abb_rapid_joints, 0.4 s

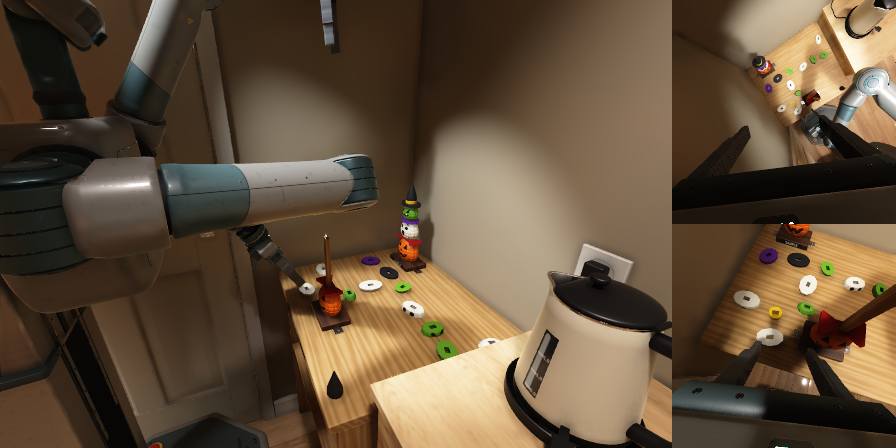R joints 87 -7 -114 123 -130 94 131, 431 110 101, 52 4 -85, 9 -100 1, 83. L joints 152 -16 147 48 33 109 139, 612 182 713, 6 -3 -100, -48 -88 0, 128. Torso joints 713. Base. Camera 253 -659 577, 36 85 -38, 92 -40 -3
T_ROB_R: MoveAbsJ [86.7,-7.5,-113.7,123.1,-130.3,93.7,131.3], vmax, fine, tool0;
T_ROB_R: g_MoveTo 82.8;
T_ROB_L: MoveAbsJ [151.6,-16.1,146.5,47.9,33.0,108.6,139.5], vmax, fine, tool0;
T_ROB_L: g_MoveTo 128.0;
Set_torso [713.1];
Set_base [0.0,0.0,0.0];

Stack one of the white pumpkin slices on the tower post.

T_ROB_R: MoveAbsJ [83.5,-9.6,-118.9,111.1,-137.6,84.8,123.9], vmax, fine, tool0;
T_ROB_L: MoveAbsJ [151.7,-16.1,146.5,47.9,33.0,108.6,139.5], vmax, fine, tool0;
Set_base [-0.2,0.0,0.0];
